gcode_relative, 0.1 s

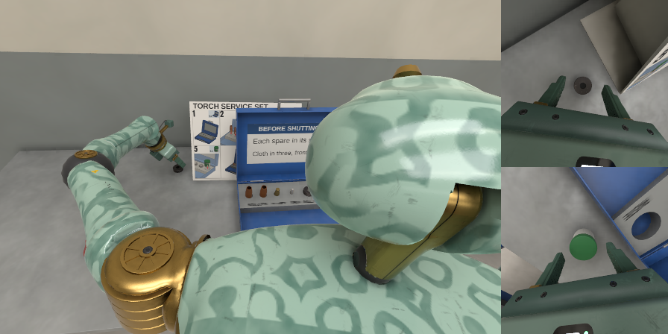R 552 -256 85, 0 -2 -100, 28 96 -2, 78. L 629 466 53, 36 -23 -91, -52 -85 0, 68. Base. Camera -31 118 688, 73 5 -69, 12 -99 5

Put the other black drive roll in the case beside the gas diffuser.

T2 G91 G1 X0.2 Y-0.4 Z-4.9
